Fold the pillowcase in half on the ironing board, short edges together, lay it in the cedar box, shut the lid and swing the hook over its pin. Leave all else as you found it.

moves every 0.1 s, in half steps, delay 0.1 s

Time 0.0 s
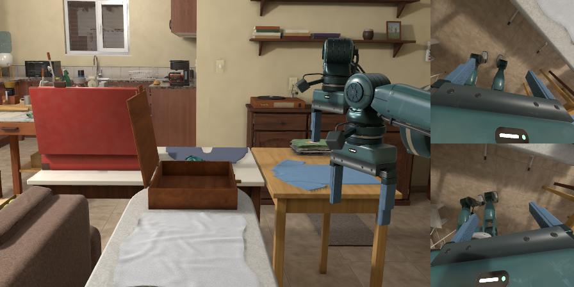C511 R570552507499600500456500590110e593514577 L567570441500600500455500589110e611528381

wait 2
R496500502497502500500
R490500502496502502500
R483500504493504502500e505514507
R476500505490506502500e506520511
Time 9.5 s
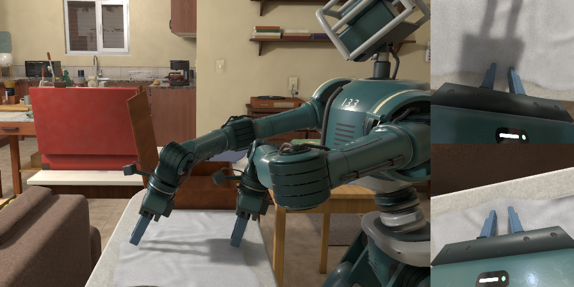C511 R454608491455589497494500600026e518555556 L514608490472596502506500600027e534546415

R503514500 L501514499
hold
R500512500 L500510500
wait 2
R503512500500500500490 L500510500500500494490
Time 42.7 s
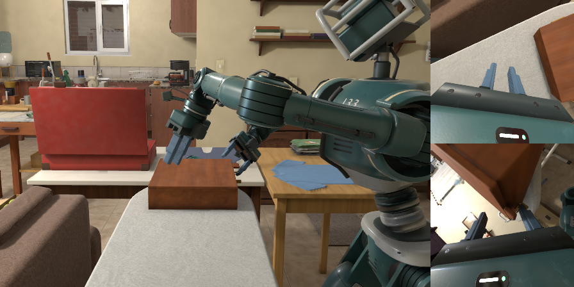C511 R514592609450541424562579502069e607532649 L474567517458591499550524583027e523520446

R505506483524498500532
R508508480527496500500
R506508478528496502500
R505506480528496502500
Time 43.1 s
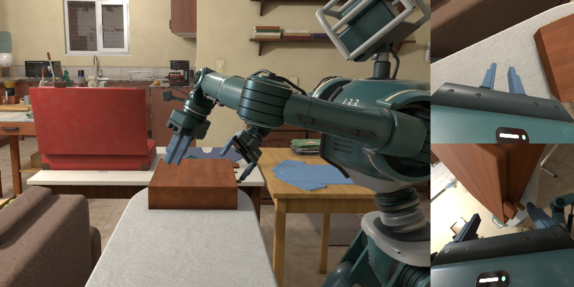C511 R515593605451555432560577519109e608529649 L474567517458591499550524583027e523520446

R506506481527496500500
R508506483528496502500
R506506481528496502500
R505506483526498502500
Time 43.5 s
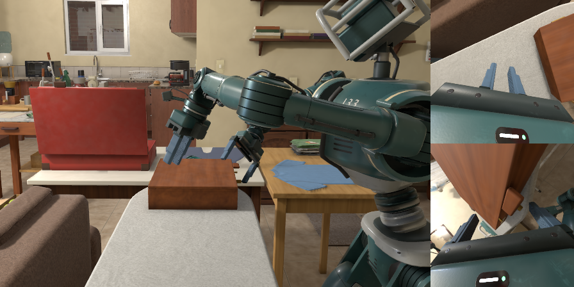C511 R516594601453567442559573535110e608524648 L474567517458591499550525583027e523520446

R504506484523498502500
R504506484523496502500
R495510485514498502500
R486514482506500500500
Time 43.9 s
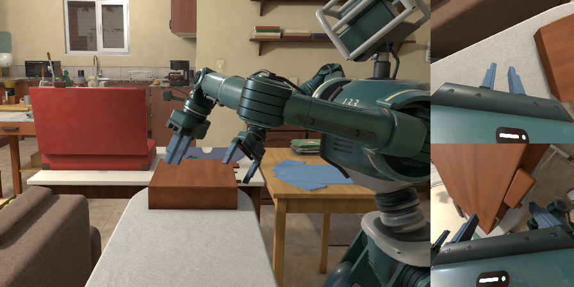C511 R517595597453576455557565550110e604518647 L474567517458591499550525583027e523520446

R485506484
R490494488
R495482490501500501500
R498474490
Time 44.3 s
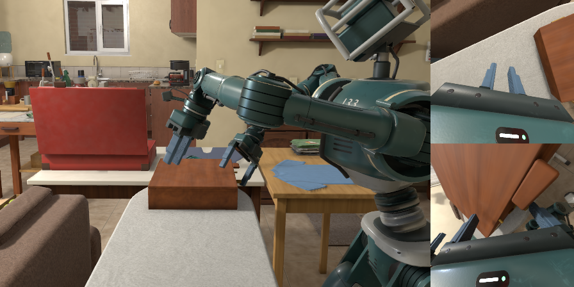C511 R514596594453577456557564552110e599520648 L474567517458591499550525583027e523520446

R498472485
R498474479
R499480480
R498488482
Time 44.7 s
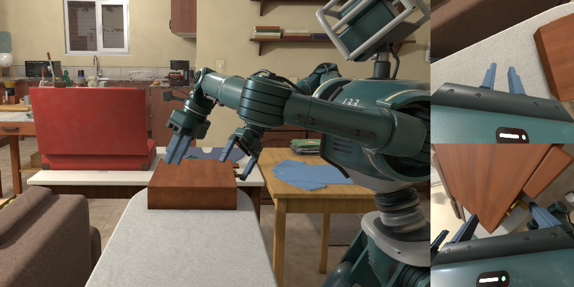C511 R514591591453577457557564552110e600519648 L474567517458591499550525583027e523520446

R499494486
R500498492
hold
hold
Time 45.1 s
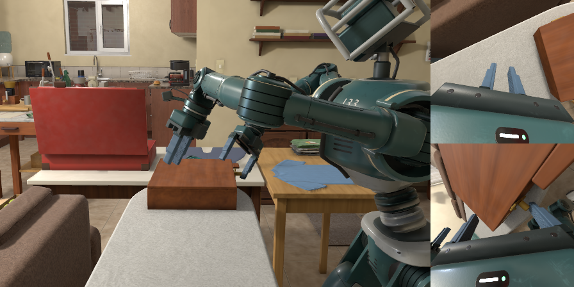C511 R514589588453577457556564552110e599519648 L474567517458591499550524583027e523520446

hold
R500498494
R500496492
hold
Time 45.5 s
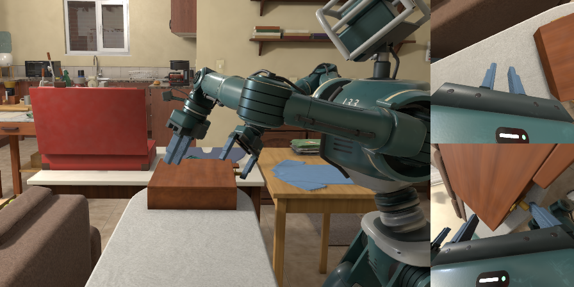C511 R514589587453577457556564552110e599519648 L474567517458591499550524583027e523520446

hold
hold
R514482518
R524462539
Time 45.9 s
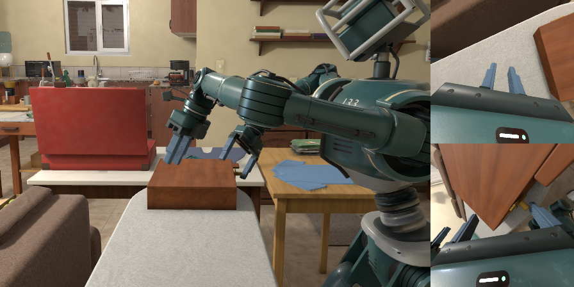C511 R514588587453577456556564552110e599519648 L474567517458591499550524583027e523520446

R521446551
R508438559
R504434564
R503430565
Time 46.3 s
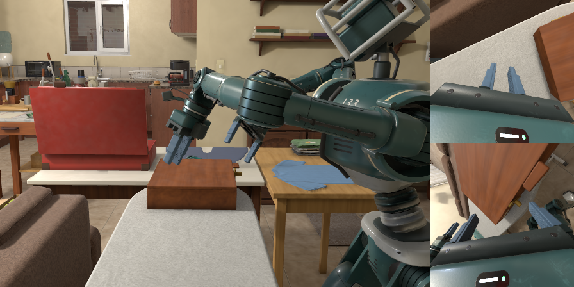C511 R518574601452577457557564552110e615514643 L474567517458591499550524583027e523520446

R503430562
R503436559500498500500
R502446551
R502458540
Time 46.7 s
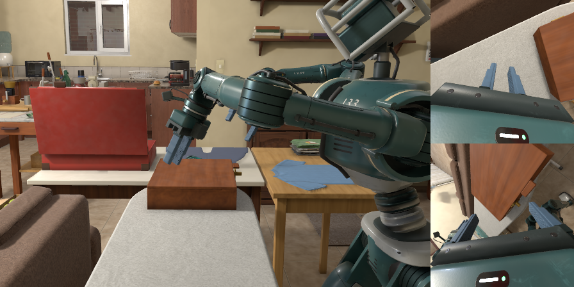C511 R519560613452577457556564552110e620515642 L474567517458591499550524583027e523520446

R500478521
hold
hold
R500500500
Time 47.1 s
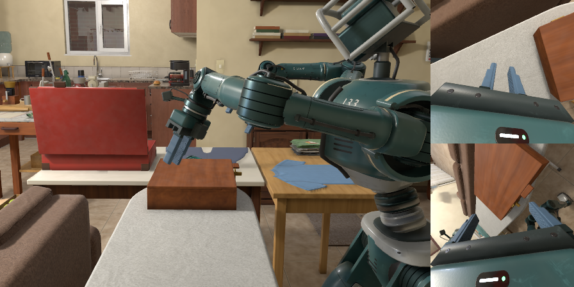C511 R519556617453577457556564552110e620515642 L474567517458591499550524583027e523520446

hold
hold
hold
hold
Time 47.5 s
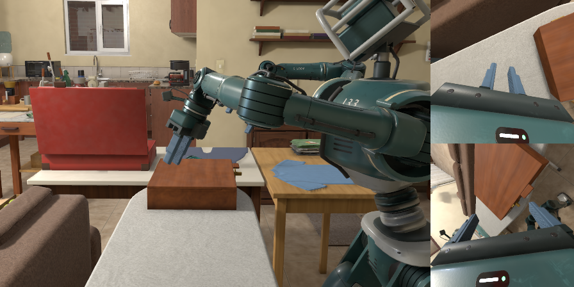C511 R519556617453577457556564552110e620515642 L474567517458591499550524583027e523520446

hold
hold
hold
hold
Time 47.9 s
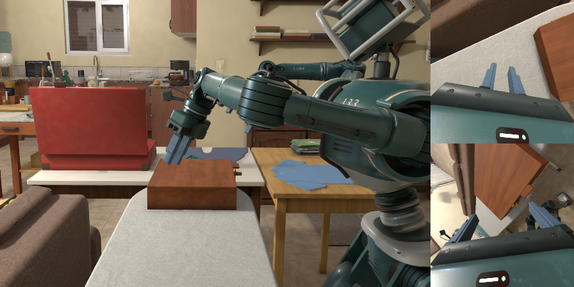C511 R519556617453577457556564552110e620515642 L474567517458591499550524583027e523520446

done
